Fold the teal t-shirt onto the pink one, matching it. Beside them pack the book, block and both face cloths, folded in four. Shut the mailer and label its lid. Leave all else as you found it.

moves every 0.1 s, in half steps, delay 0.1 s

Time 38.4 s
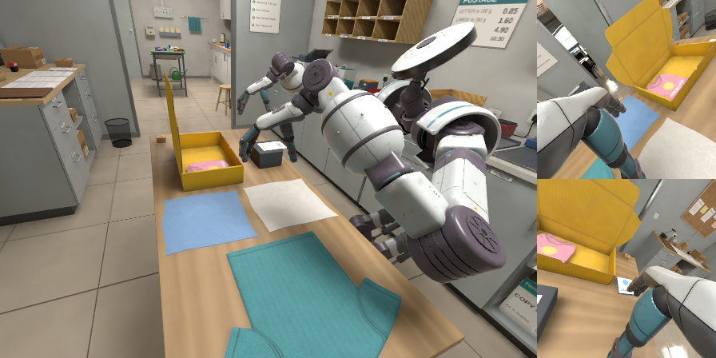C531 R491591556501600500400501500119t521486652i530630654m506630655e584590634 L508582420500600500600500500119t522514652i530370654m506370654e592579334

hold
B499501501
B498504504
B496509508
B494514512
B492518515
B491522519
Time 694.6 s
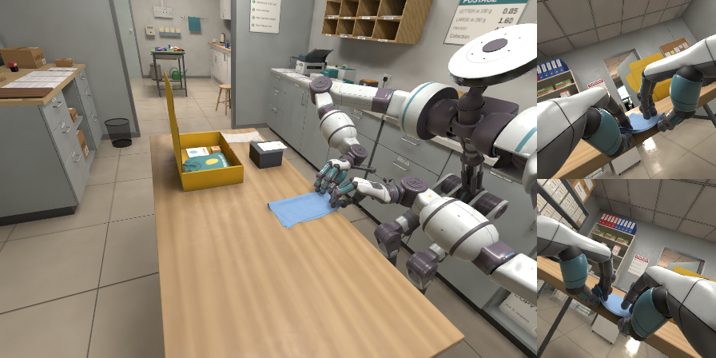C531 R563629448452569446443429459019t521537653i530577654m506578655e575566591 L571629430429571504570570514000t522451651i530432653m506429652e681618329

R502498500504500494500t501509498i500494498m500496499 L498498500500500494500t499508503i500496502m500498502
R504498500506500492500t500500501i500498500m500499500 L502498502500500492500t500498500i500502499m500501500
R504498500506500492500t500501501i500497501m500496500 L504498502502500492500t501491498i500507498m500503499
R504498500504500494500t499501501m500496500 L504498502502500492500t500497500i500502500m500501500
R504500500504500494500t500505500i500494500m500495500 L502500504500500492500t499497501i500502501m500504501
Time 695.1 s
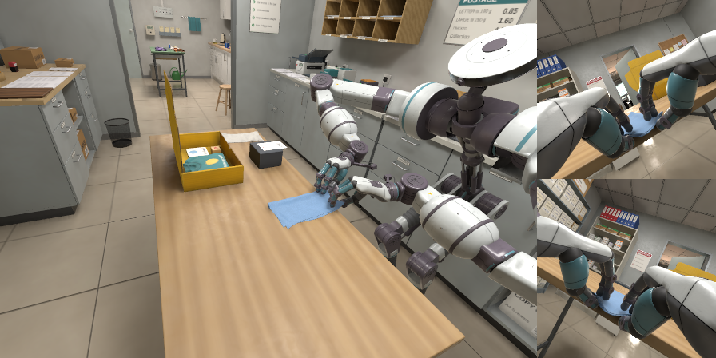C531 R564628448456573448439433457012t522541653i530573654m506575654e575563591 L571628430432573504573567514009t522457653i530429654m506426654e680617329

R502500500t500506500i500494500m500495500 Li500503501
Rt500505500i500494500m500495500 L500500500t500496500i500505500m500505500
Rt500505500i500493499m500495500 Lt500494500i500506500m500506500
Rt500506500i500493499m500494500 Li500506499m500507499
Rt500508499i500496499m500493499 Lt500492499i500507498m500502498
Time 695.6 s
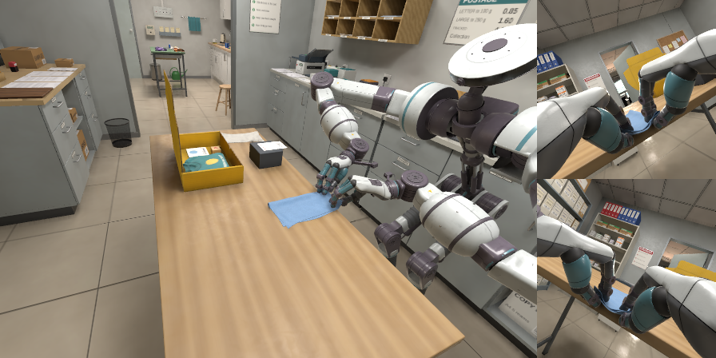C531 R564628448458576450437436455001t522546654i530567656m506567655e575561591 L572628431435576504576564515000t521452654i530433656m505430656e679616329

Rt501513496i499490497m500494497 Lt502484495i499511496m501507496
R500504500500500498500t502528489i499479492m501489494 Lt504471488i498520492m501512495
Rt505540481i498470486m501485491 Lt506459480i497529487m501516493
Rt505542480i496470486m501485492 L500502500
Ri495473487 Lt506459480i498529486
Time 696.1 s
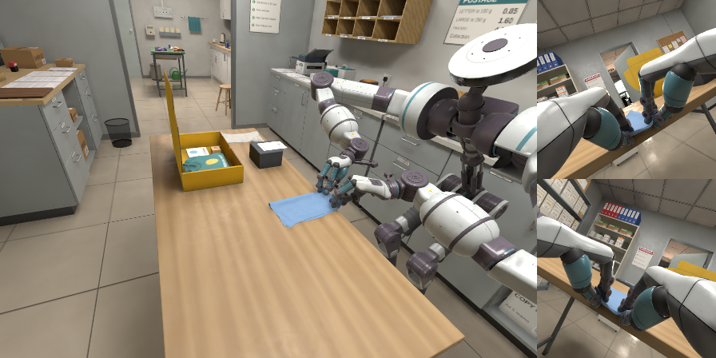C531 R564628448459576450437436455000t521549654i533563655m505565655e575561591 L572628431435576504575564515000t520451654i530435656m505434655e679616329

Ri496472486 Lt506458480
hold
hold
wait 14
R494500500506500492500 L496498496503500490500
R492492500511500485500 L492492496505500480500e478468493
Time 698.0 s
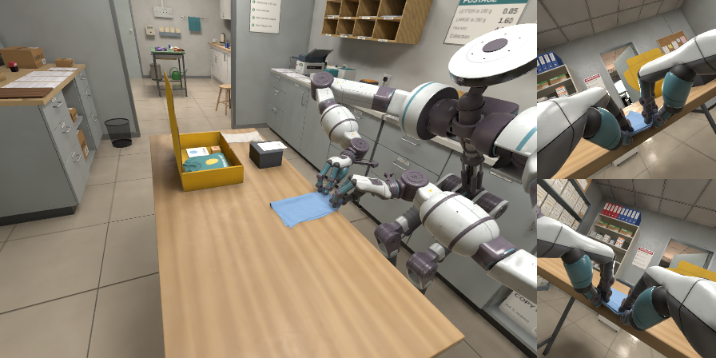C531 R565627448459576450437436455000t519550654i531564655m504564654e575561591 L572628431435576504576564515000t519450654i530435656m505435654e678616329

R490486497513502481500t507539481 L490486493505500478500e472460492
R488480497513502481500 L490480493505500478500e472460494
R486470495513500485500 L488472493505500480500e474458495
R486464495511500487500 L486462493503500482500
R482458495511500487500 L484456491503500482500
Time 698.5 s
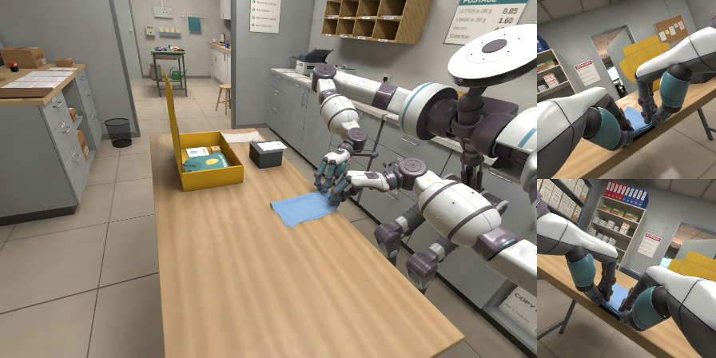C531 R563624447471586458429451449000t519550653i531564655m504563654e576550590 L570624430449586508586549517000t519450654i530435656m505435654e672607327

R478452495511500487500 L481450489503500484500
R476448493511502487500 L479446489503500484500
R476446491509502488500 L479446489503498484500e470448498
R476446493507500490500 L479444489503498488500e474448499
R476444493506500492500t507539481 L479442489500500492500
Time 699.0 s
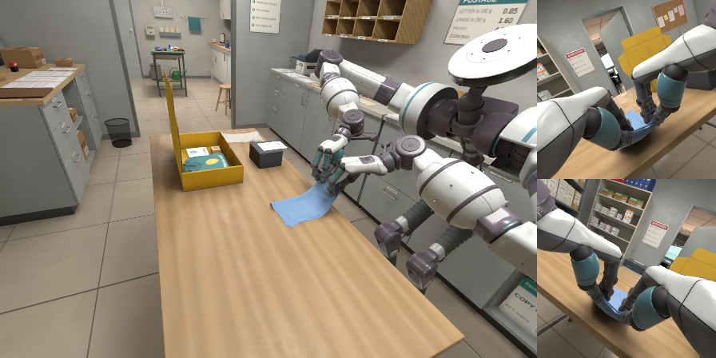C531 R558611445481592465424464446000t520550653i531564655m504563654e578533587 L565611428462592510592535518000t519450654i530435656m505435654e664595327

R476442493506500494500 L479442489500500492500
R475440491504500494500 L477440487502500492500
R475440491504500494500 L475438487502500492500e480456503
R473438490504502494500 L475436487500500494500e480454503
R471438490504502494500 L473436486500500494500e480458505
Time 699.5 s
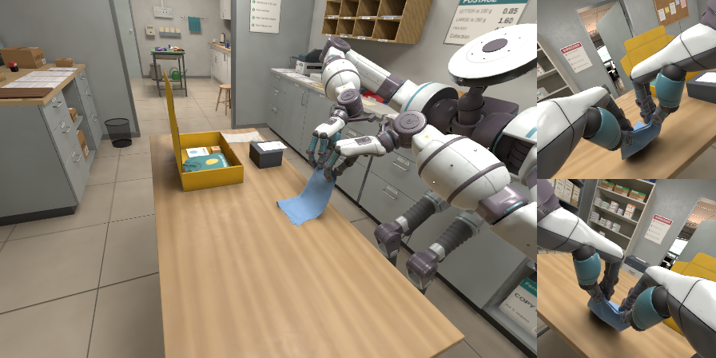C531 R552596442488594469422472444000t520550653i531564655m504563654e583519585 L559596426469594512594528519000t519450654i530435656m505435654e658584328

R469438490504500496500 L471436484502500494500e479460509
R467438488504500498500 L469436484e484462505
R465440488 L469438484500500498500
R463440486502500498500 L467438482500500498500
R461438486 L463438480500500498500
